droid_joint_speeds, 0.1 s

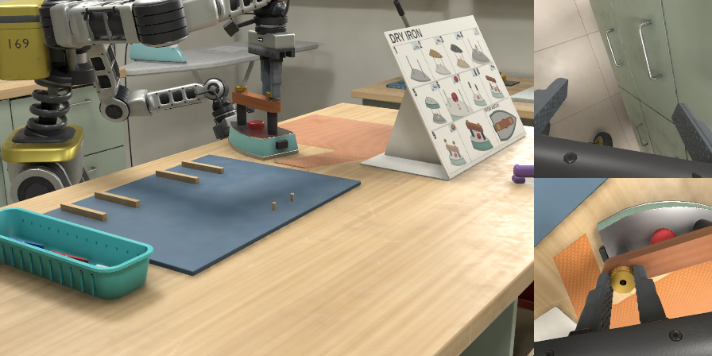R joints 96 54 -86 97 95 -98 -159, 459 -270 1038, 0 0 -100, -38 93 0, 23. L joints 8 22 -13 100 -145 80 -150, 445 195 762, 29 -30 -91, 19 -91 36, 110. Torso joints 430. Base. Camera 229 -1784 1316, 14 95 -29, 99 -15 -2

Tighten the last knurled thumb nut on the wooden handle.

[-0.04, 0.00, 0.06, 0.01, -0.02, -0.02, 2.02, 1.00, 0.00, 0.00, 0.00, 0.00, 0.00, 0.00, 0.00, 0.00, 0.001, 0.000, 0.000, 0.00]
